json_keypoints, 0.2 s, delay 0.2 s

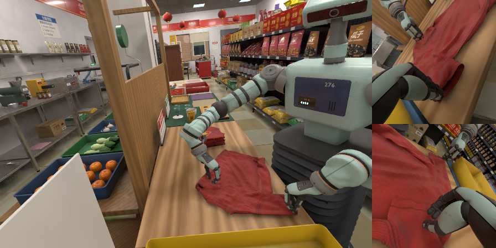R 528 -115 855, 1 -4 -100, -26 97 -4, 12, tips 13 27 104, 17 52 105, 4 52 105. L 390 138 852, 0 1 -100, -64 77 1, 0, tips 10 -38 105, 18 -38 104, 2 -40 107. Base. Camera 840 373 1333, -39 -84 -37, -89 45 -10
{"right": {"points": [526.1, -110.5, 975.0, 531.9, -130.2, 855.7, 523.8, -99.2, 854.5], "thumb": [12.6, 27.5, 104.2], "index": [17.3, 52.1, 105.1], "middle": [3.8, 52.1, 105.2]}, "left": {"points": [390.3, 136.6, 971.7, 384.0, 145.5, 851.7, 396.8, 130.1, 851.6], "thumb": [10.3, -38.2, 104.8], "index": [17.8, -38.4, 104.3], "middle": [1.5, -40.1, 106.7]}, "base": [0.0, 0.0, 0.000]}

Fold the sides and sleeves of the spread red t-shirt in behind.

{"right": {"points": [516.6, -100.2, 982.2, 527.6, -126.5, 863.9, 512.4, -90.1, 861.0], "thumb": [12.6, 23.1, 104.2], "index": [17.3, 55.6, 105.1], "middle": [3.8, 55.5, 105.2]}, "left": {"points": [390.5, 136.0, 970.8, 384.2, 144.7, 850.9, 397.0, 129.3, 850.8], "thumb": [15.4, -60.7, 95.1], "index": [15.9, -26.5, 99.0], "middle": [4.7, -31.0, 101.9]}, "base": [0.0, 0.2, 0.000]}
